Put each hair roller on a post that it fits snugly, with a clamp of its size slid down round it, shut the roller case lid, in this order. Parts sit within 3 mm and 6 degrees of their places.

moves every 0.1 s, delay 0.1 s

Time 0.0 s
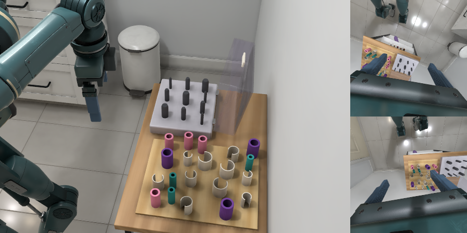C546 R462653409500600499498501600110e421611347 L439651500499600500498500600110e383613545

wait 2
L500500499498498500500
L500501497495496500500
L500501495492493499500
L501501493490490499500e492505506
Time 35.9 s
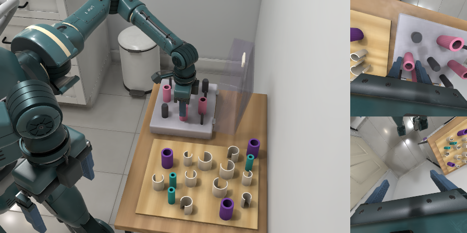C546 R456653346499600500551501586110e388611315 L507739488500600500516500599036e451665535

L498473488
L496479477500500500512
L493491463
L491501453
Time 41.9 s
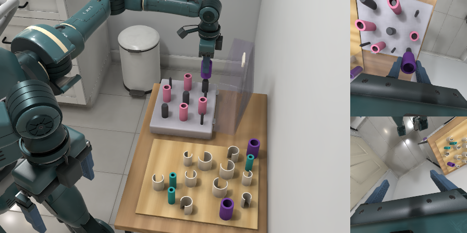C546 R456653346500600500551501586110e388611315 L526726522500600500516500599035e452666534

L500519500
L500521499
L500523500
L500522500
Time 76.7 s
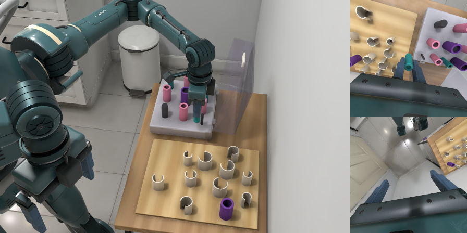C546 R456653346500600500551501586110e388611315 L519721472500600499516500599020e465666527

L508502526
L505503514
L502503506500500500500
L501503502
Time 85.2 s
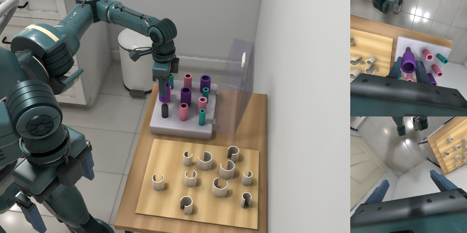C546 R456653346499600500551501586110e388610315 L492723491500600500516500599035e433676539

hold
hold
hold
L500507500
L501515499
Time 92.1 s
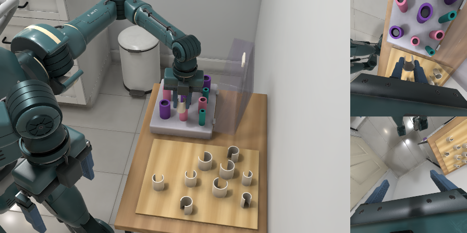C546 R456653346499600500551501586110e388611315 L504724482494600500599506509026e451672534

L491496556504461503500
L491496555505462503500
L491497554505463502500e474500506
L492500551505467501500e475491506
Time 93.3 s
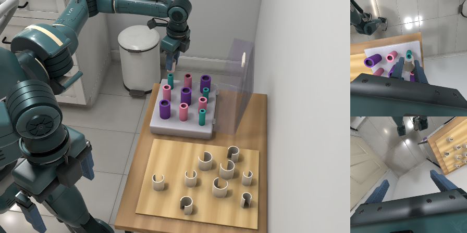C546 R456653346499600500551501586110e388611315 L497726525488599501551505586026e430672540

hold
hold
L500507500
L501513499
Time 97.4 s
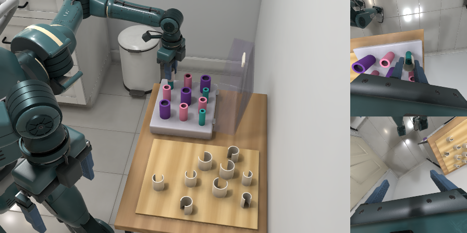C546 R456653346500600500551501586110e388611315 L497738525500600500547500588026e423674540

L500520500
L500516500500499500510e503505499
L500510500501499500509
L500505500
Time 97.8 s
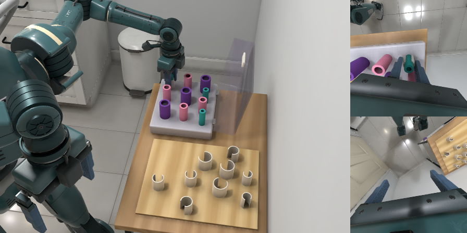C546 R456653346500600500551501586110e388610315 L497745525500600500545500589035e424675539

hold
hold
L500500500
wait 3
L500497500
L500492500
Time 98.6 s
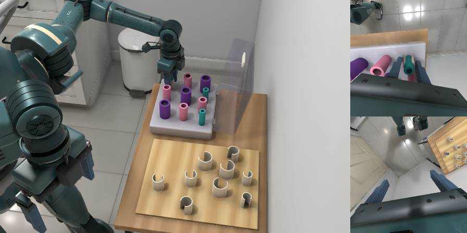C546 R456653346499600500551501586110e388610315 L497745525500600500545500589035e424675540

L500481500500501500500
L500471499
L501466494500502500500e501499500
L504467487499503500519
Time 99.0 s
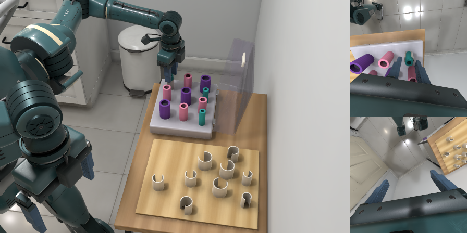C546 R456653346499600500551501586110e388611315 L497734524500600500546500589035e423674540

L511477475500504500500
L515490462500504501500
L517500455500504500500
L518504452500504500500
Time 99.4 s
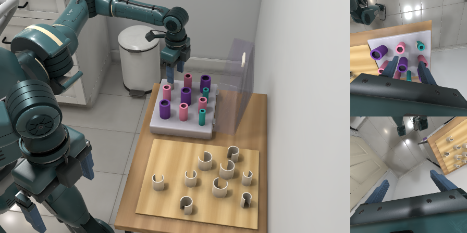C546 R456653346499600500551501586110e388611315 L503728509500600500552500586054e433672539

L518506451500504500500e539496492
L519506450500504500500e541496489
L519506451499504500500
L518506451499504500500
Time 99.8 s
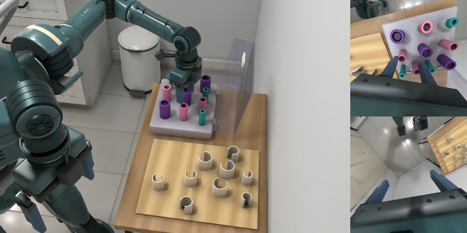C546 R456653346500600500551501586110e388610315 L511730487500600500557500582054e452669534

L517507451500504499500
L517508451500504499500
L516510452499504500500
L515513452499504500500
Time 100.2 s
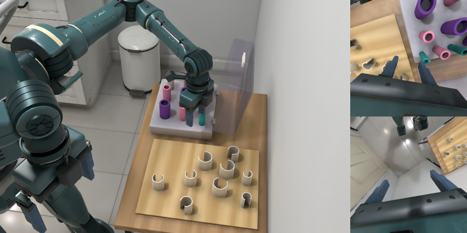C546 R456653346500600500551501586110e388611315 L518734466500600500562500579054e471666523

L513516454500503500500
L510518459500503500500
L506518469
L503516480
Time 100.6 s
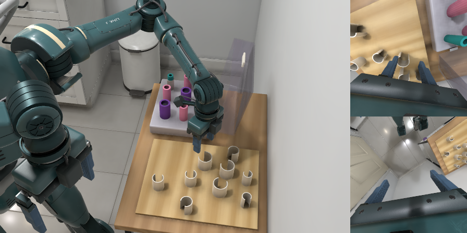C546 R456653346500600500551501586110e388611315 L522742448499600501565500576054e484666509

L502511490499500499500
L501505496
hold
L500500500
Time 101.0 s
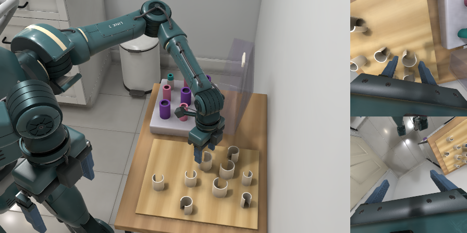C546 R456653346500600500551501586110e388611315 L522745445500600500565500576054e485666507

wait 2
L501508500e503498498
L501515500
L501518500
L500517501500500500480
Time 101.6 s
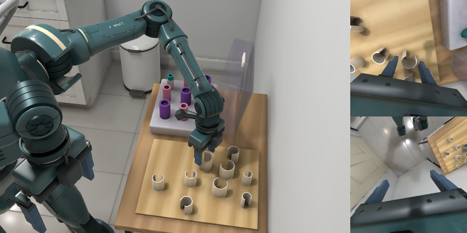C546 R456653346499600500551501586110e388611315 L523749445500600500565500576054e487667505

L500512501
L500506500
hold
hold
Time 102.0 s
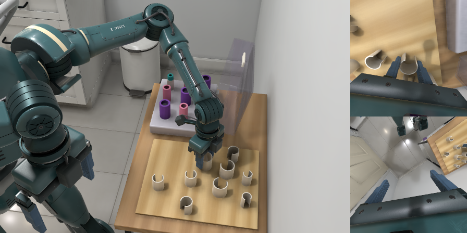C546 R456653346500600500551501586110e388611315 L523753446500600500565500576041e487668505

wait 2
L499498500500500500490
L499494500
L500482501500499500500
L500470503500497501500
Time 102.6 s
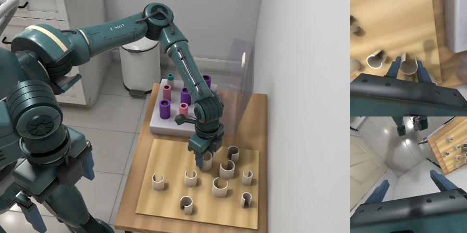C546 R456653346499600500551501586110e388611315 L523750446500600500564500577041e486667506

L500460507500494501500
L501455512501491502500
L501456519501490502500
L501459527501490502500
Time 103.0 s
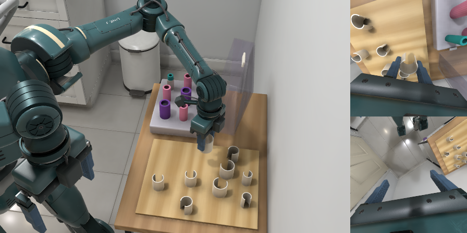C546 R456653346499600500551501586110e388611315 L523731451498600500555501584041e482664512

L502466535501489502500
L502474542501489503500
L503483546501489503500
L503490549501490502500
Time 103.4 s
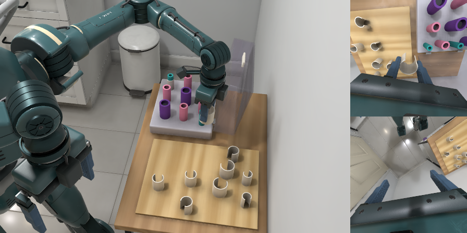C546 R456653346499600500551501586110e388611315 L524719469494600500540502592041e473664521

L503495550501490502500
L503497551502489502500
L503499551502489502500
L503500551502489502500
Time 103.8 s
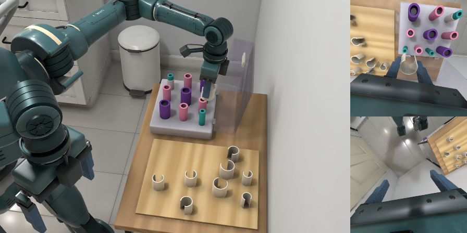C546 R456653346500600500551501586110e388611315 L526717491491600501525501597041e464666527

L503501551502490502500
L503503550502490502500
L503508547502491501500
L503512541501492501500
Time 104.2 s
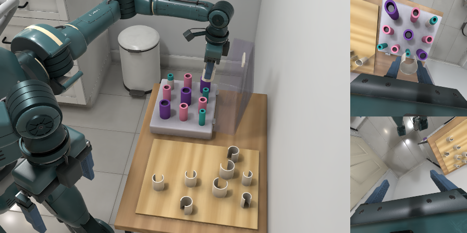C546 R456653346500600500551501586110e388611315 L527719513488599501510500600041e460667530

Re500500500 L502515529501495500500e497505501
L501516517
L501511507
L500506502
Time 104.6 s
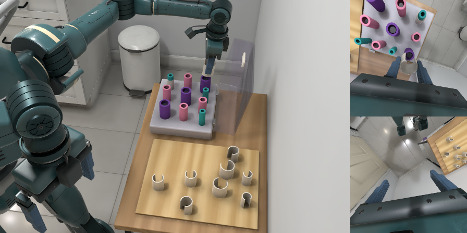C546 R456653346500600500551501586110e388611315 L528725522488599502505499600041e459668531

L500503500
L500502500
hold
L500501499
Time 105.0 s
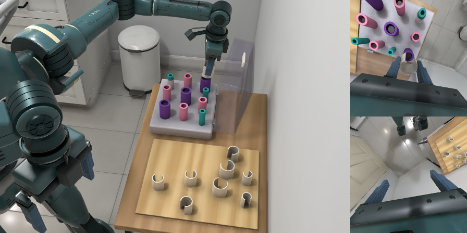C546 R456653346500600500551501586110e388611315 L528726522488599502505499600041e459668531

hold
L500500500
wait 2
L500504500
L499508500
